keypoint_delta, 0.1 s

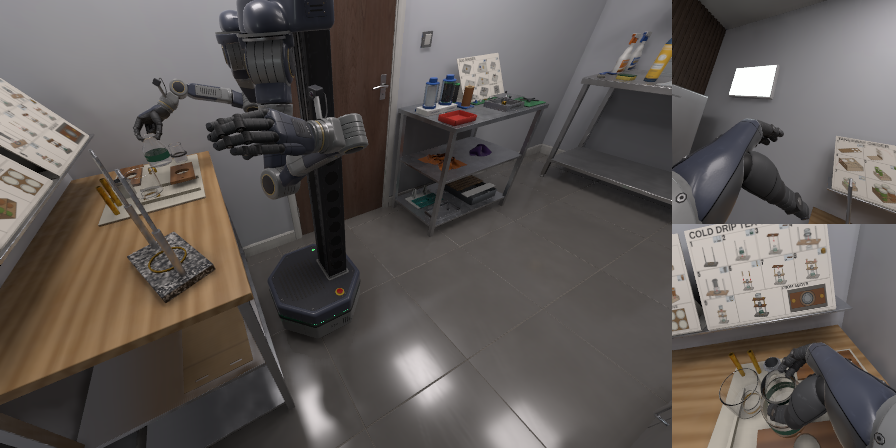R -759 331 1017, 7 71 -70, -99 -1 -11, 47, tips 15 15 124, 24 78 125, 6 77 125, -10 43 56, -22 42 51. L -188 164 442, -95 26 -17, 6 68 73, 96, tips 15 12 123, 21 -106 124, 4 -106 125, -13 -107 122, -28 -104 102. Base. Camera 1385, -3 62 78, 100 5 0

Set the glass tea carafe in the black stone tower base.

R540477481488499498517500501t503530493i499486498m500485496r500500500l500500500 L500500500499500500499501500 B500500500
